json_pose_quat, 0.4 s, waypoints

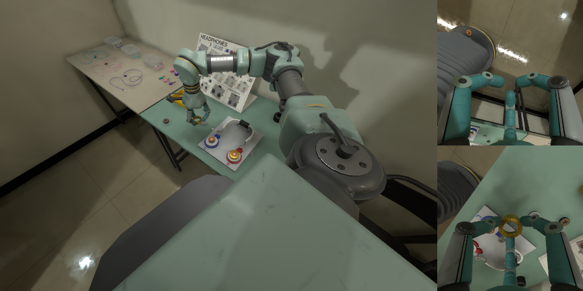R 494 -284 110, 0 1 -100, 42 -91 -1, 37, tips 0 -26 146, 24 14 146, -22 13 146. L 312 370 200, 0 0 -100, 43 90 0, 22, tips 0 19 133, 17 -10 132, -17 -9 133. Base. Head -41 55. Camera 75 -47 583, 43 -37 -82, -66 -75 0
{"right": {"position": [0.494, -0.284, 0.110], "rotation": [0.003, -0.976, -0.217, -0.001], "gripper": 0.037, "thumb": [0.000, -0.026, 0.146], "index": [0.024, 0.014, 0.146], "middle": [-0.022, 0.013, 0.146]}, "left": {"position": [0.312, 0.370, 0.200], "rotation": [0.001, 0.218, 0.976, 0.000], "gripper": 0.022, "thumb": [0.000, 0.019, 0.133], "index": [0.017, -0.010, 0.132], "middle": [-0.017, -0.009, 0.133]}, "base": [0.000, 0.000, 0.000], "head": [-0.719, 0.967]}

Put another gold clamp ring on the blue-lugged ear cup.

{"right": {"position": [0.494, -0.284, 0.109], "gripper": 0.023, "thumb": [0.000, -0.015, 0.142], "index": [0.010, 0.006, 0.140], "middle": [-0.008, 0.005, 0.140]}, "left": {"rotation": [0.000, 0.218, 0.976, 0.000], "thumb": [0.000, 0.018, 0.133], "middle": [-0.016, -0.009, 0.133]}, "base": [-0.058, 0.000, -0.001], "head": [-0.716, 0.967]}
